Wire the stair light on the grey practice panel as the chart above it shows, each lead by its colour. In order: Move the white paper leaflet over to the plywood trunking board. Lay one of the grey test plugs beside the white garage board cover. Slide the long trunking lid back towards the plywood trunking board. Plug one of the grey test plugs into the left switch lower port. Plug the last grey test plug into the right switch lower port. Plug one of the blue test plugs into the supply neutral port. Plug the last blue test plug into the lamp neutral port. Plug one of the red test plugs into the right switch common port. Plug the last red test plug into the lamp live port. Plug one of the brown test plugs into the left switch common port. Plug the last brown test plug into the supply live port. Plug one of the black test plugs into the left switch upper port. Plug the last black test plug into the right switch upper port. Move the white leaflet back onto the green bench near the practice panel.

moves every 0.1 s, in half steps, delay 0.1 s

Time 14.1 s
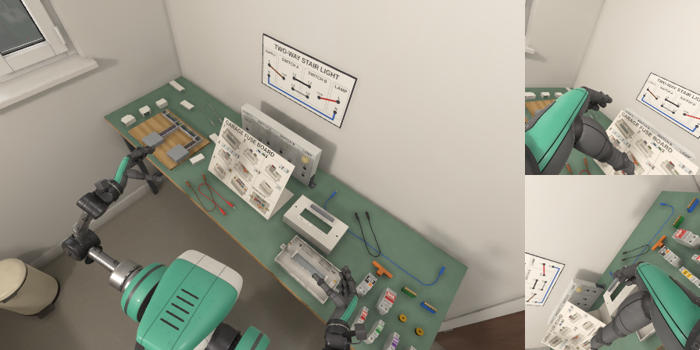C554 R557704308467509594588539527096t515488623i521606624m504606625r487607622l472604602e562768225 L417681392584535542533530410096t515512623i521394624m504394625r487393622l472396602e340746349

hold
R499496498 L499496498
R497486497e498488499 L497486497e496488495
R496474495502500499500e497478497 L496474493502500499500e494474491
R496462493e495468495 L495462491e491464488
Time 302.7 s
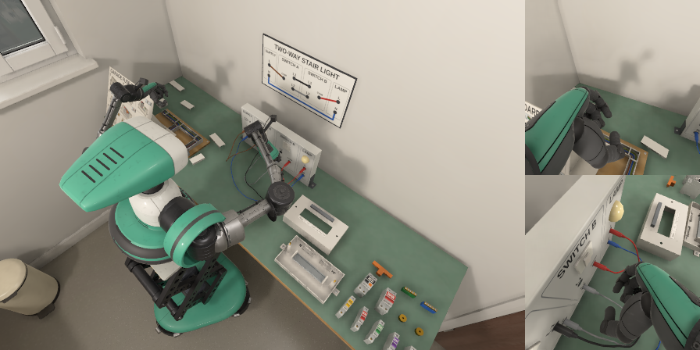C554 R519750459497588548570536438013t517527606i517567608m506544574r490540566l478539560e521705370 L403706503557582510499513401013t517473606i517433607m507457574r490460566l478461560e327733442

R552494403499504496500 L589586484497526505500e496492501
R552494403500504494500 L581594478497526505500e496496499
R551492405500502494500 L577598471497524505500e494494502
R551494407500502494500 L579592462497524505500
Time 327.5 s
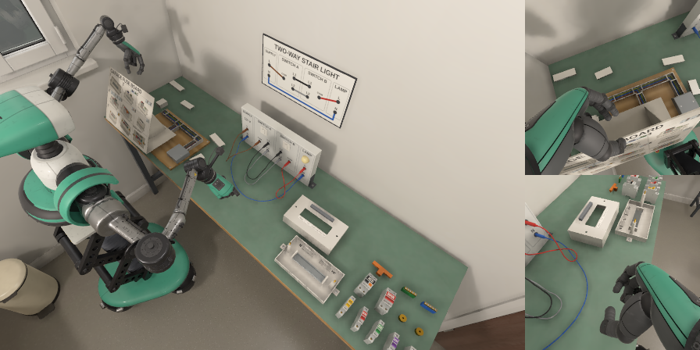C554 R474743411515586549570526434013t517527606i517567608m506544574r490540566l478539560e428696321 L349701551493581442442450436040t515481625i524426625m506426625r490460566l479461560e284691515

L495506497
hold
hold
L500522484500502500500t500498500i500502500m500502500
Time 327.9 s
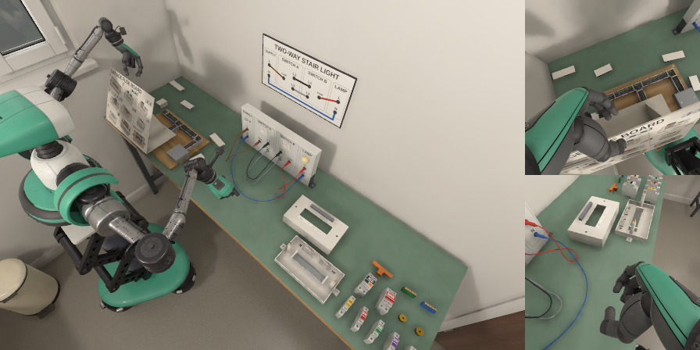C554 R474743411515586549570526434013t517527606i517567608m506544574r490540566l478539560e428696321 L348702551493581442442449436040t515481624i524426625m506426625r490460567l479461560e283692514

L498544469502504499500t500496500i500501500r500500499l500500499
L492552469t500490499i500504500m500505499r500500498l500500498
L485546477t500498500i500501500m500501500r500500499l500500499
L485536483t500502500i500501500r500500501
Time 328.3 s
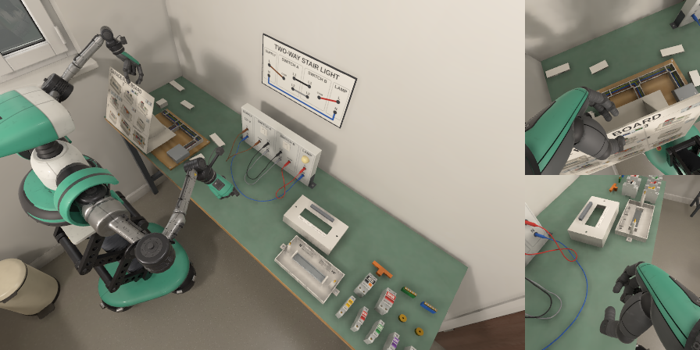C554 R474743411515586549570526434013t517527606i517567608m506544574r490540566l478539560e428696321 L347710546492582443440450437031t515474624i524428625m506429625r490460565l478461559e277696514

L489526489r500500501l500500501
L494514493
L498504499
hold
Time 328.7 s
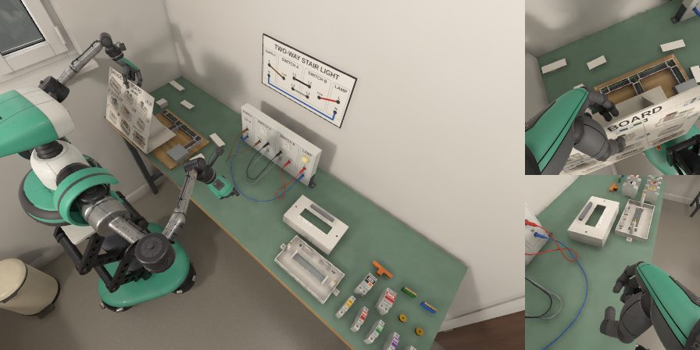C554 R474743411515586549570526434013t517527606i517567608m506544574r490540566l478539560e428696321 L345715544492582443440450437035t515478624i524428625m506428625r490460566l478461560e271699513

Lt500497500i500502500m500503500
Lt500495500i500505500m500505500
Lm500505500
Lt500496500i500505500m500505500
Lt500496500i500505500m500505500
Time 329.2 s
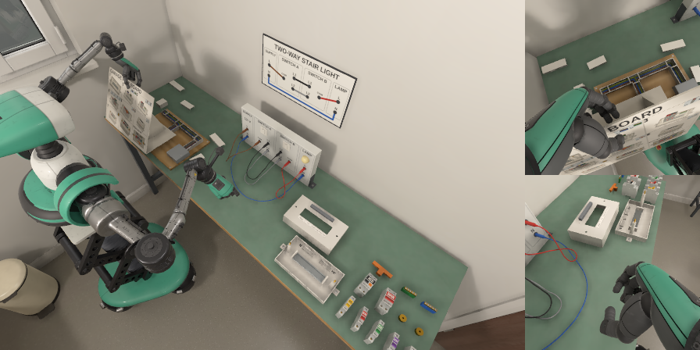C554 R474743411515586549570526434013t517527606i517567608m506544574r490540566l478539560e428696321 L345715544492582443440450437026t515474624i524433625m506433625r490460566l478461560e271699513

Li500505500m500505500
Lt500496500i500505500m500505500
Lt500496500i500505500m500505500
Lt500496500i500505500m500505500
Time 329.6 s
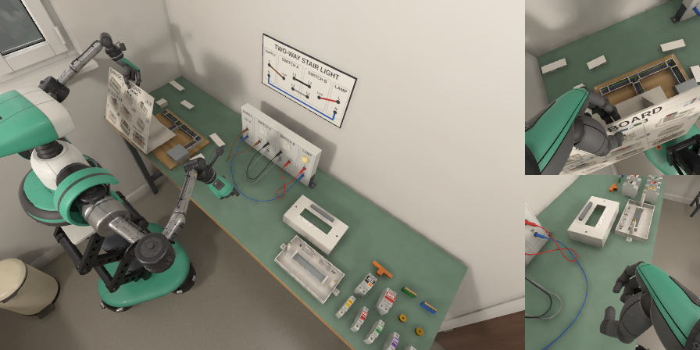C554 R474743411515586549570526434013t517527606i517567608m506544574r490540566l478539560e428696321 L345715544492582443440450437013t515468624i524440625m506441625r490460566l478461560e271699513

Lt500496500i500505500m500505500
Lt500496500i500505500m500505500
Lt500496500i500505500m500505500
Lt500496500i500505500m500504500
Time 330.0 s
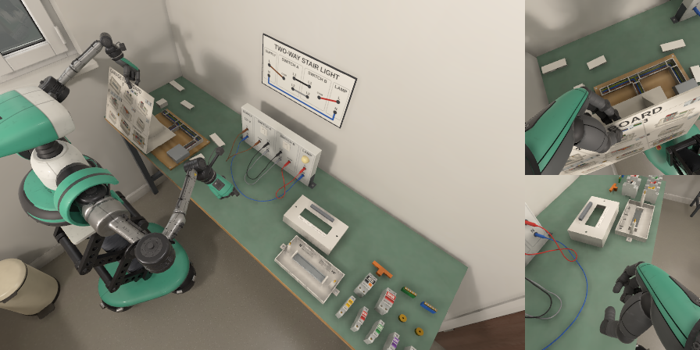C554 R474743411515586549570526434013t517527606i517567608m506544574r490540566l478539560e428696321 L345715544492582443440450437004t515464624i524445626m506446626r490460566l478461560e271699513

Lt500498499i500501499m500501499
Lt501491497i499503498m500503497r500500498l501500498
Lt501484494i498506497m499507496r500500497
Lt502482493i498508497m499508496r500500497l501499497
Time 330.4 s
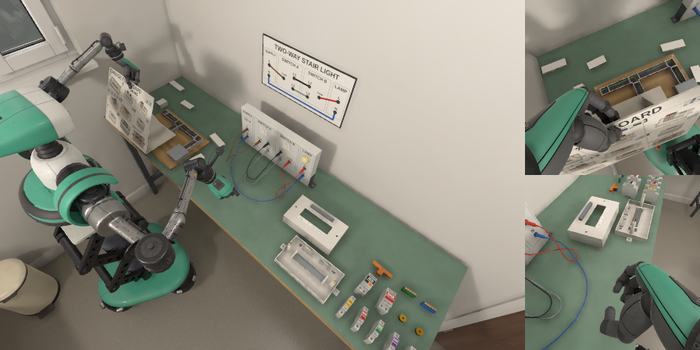C554 R474743411515586549570526434013t517527606i517567608m506544574r490540566l478539560e428696321 L345715544492582443440450437000t515462624i523448625m506448625r490460564l479461558e271699513

Lt502482493i498508497m499509496r500500497
Lr500500497l501500498
Lr500500497l500500498
Lr500500497l500500498
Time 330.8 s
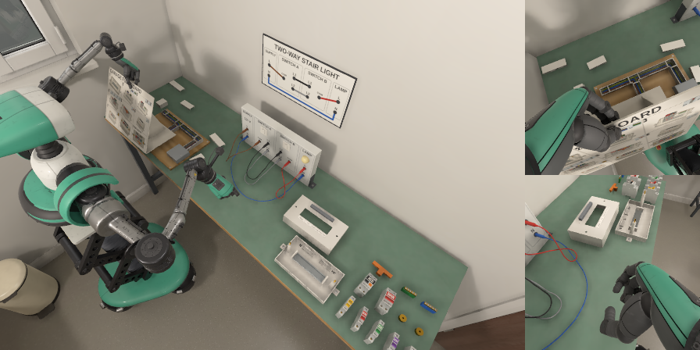C554 R474743411515586549570526434013t517527606i517567608m506544574r490540566l478539560e428696321 L345715544492582443440450437000t515462624i523449625m505448625r490460561l479460555e271699513

hold
L496496495501500498500r500499497l500499498
L491492490503500495500
L486486485507500494500
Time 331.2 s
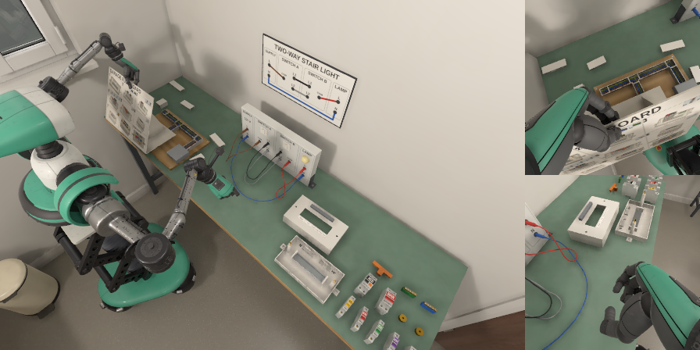C554 R474743411515586549570526434013t517527606i517567608m506544574r490540566l478539560e428696321 L345715543493582444440452437000t515462624i523449625m505448625r490459558l479459553e269699512

L480482481508500492500m500509495r499499499l500499498
L474480474511500489500
L471476471513500488500
L469468469513500486500r500498499
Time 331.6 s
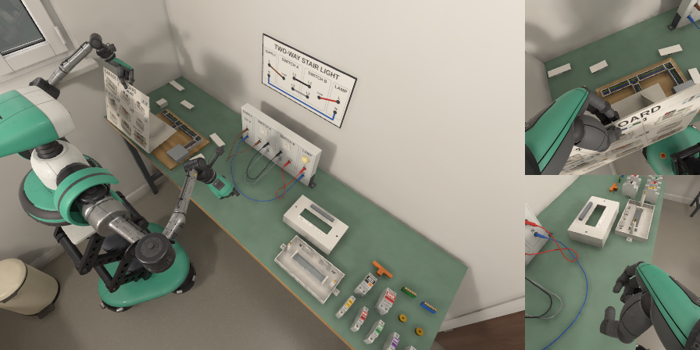C554 R474743411515586549570526434013t517527606i517567608m506544574r490540566l478539560e428696321 L340711538500587451436462433000t515462624i523449625m505448625r490459557l478458551e258698508

L473456468511500489500
L494434469507500494500
L521418463501500498500
L552440447e548490524
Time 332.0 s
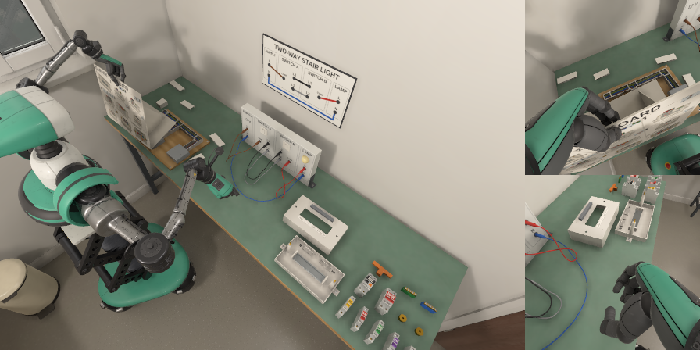C554 R474743411515586549570526434013t517527606i517567608m506544574r490540566l478539560e428696321 L338699531505590456434470431000t515462624i523449625m505449625r490457556l478458551e256696507

L571472425
L578490414
L576494415
L573496418
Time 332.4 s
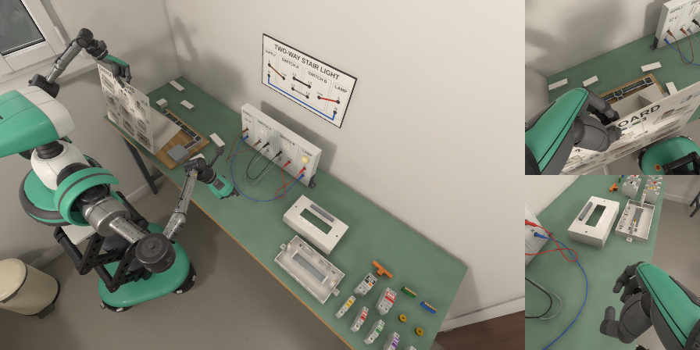C554 R474743411515586549570526434013t517527606i517567608m506544574r490540566l478539560e428696322 L354695514504590456435469431000t515462624i523449625m505448625r490457556l478458551e267695512

L566498424
L557500437
L549498445
L538496457e536490505
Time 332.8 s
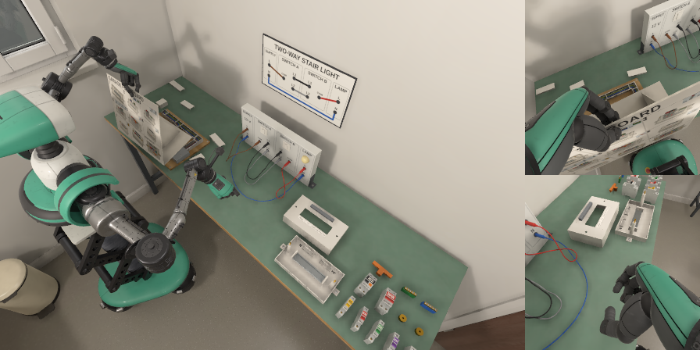C554 R474743411515586549570526434013t517527606i517567608m506544574r490540566l478539560e428696322 L367695500504590456435469431000t515462624i523449625m505448625r490457556l478458551e280694514

L528498467
L514498484
L505500495
hold
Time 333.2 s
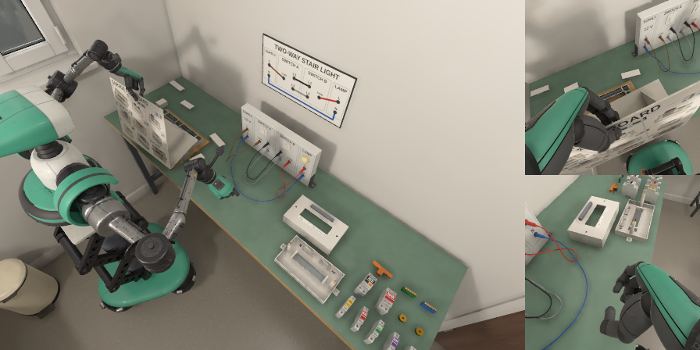C554 R474743411515586549570526434013t517527606i517567608m506544574r490540566l478539560e428696322 L371695496505590456435469431000t515462624i523449625m505448625r490457556l478458551e283693515

hold
hold
B501495500
B504486500
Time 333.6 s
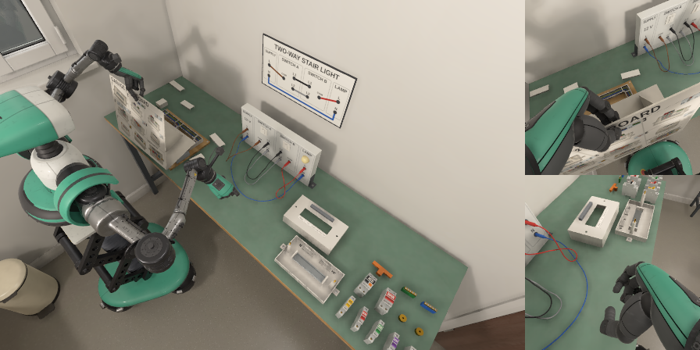C554 R474743411515586549570526434013t517527606i517567608m506544574r490540566l478539560e428696321 L371696496505589456434469431000t515462624i523449625m505449625r490457556l478458551e284693514

B508476500
B511466500
L511498495t501482493 B513457499
B515450499
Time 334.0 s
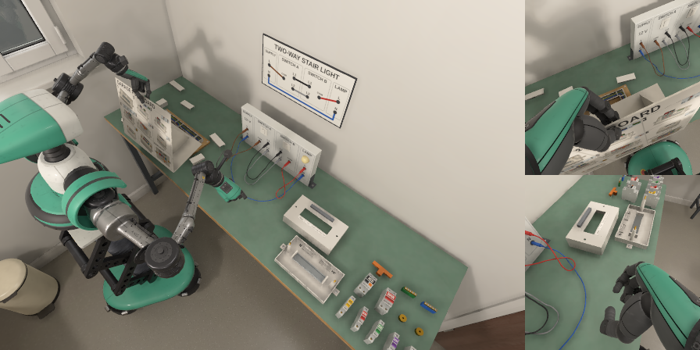C554 R487743405515586549570525433013t517527606i517567608m506544574r490540566l478539560e441696315 L384696489505589455434469431000t515462624i523449625m505449625r490457556l478458551e297693508

B516444499
B518439500
B519436500
B520435500
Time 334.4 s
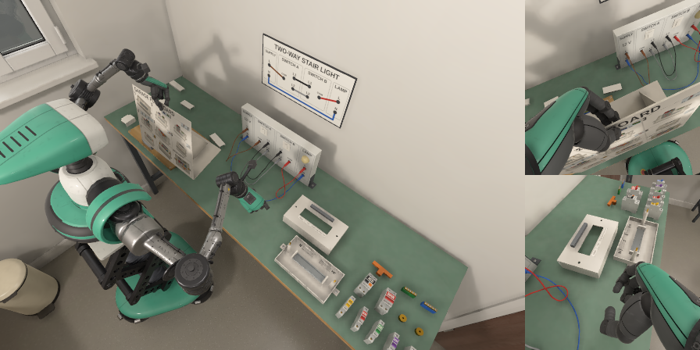C554 R511743392515586549570526433013t517527606i517567608m506544574r490540566l478539560e465696303 L408695477505589456434469431000t514462624i523449625m505448625r490457556l478458551e321693496

B520435499
B519436499
B518439499
B517444500
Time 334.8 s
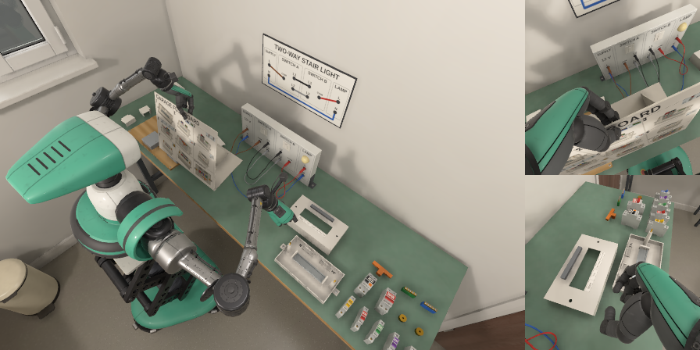C554 R537743378515586549570526433013t517527606i517567608m506544574r490540566l478539560e490696289 L434696464504589456434469431000t514462624i523449625m505448625r490457556l478458551e346693483

B515451500
B512458499
B510466499
B508475500
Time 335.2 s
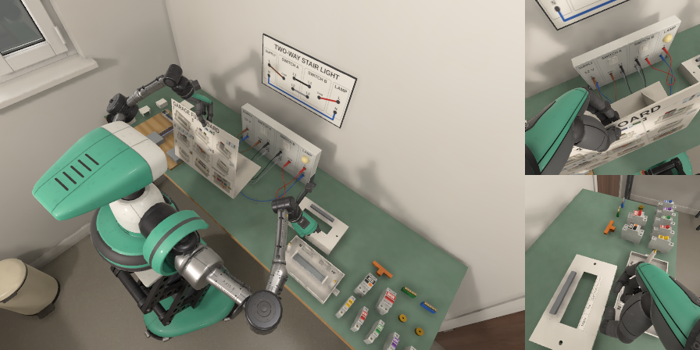C554 R553744370515586549570526433013t517527606i517567608m506544574r490540566l478539560e504696282 L451696455504590456434469431000t514462624i523449625m505448625r490457556l478458551e361693476

B505485500
hold
hold
hold
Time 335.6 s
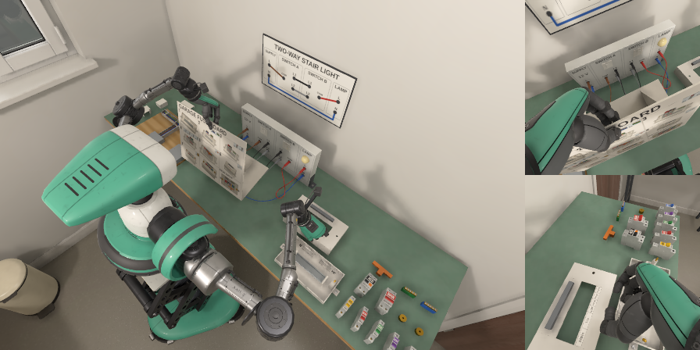C554 R558743367515586549570526433013t517527606i517567608m506544574r490540566l478539560e511696278 L455695453504590456434469431000t514462624i523449625m505448625r490457556l478458551e368693472

hold
hold
hold
hold
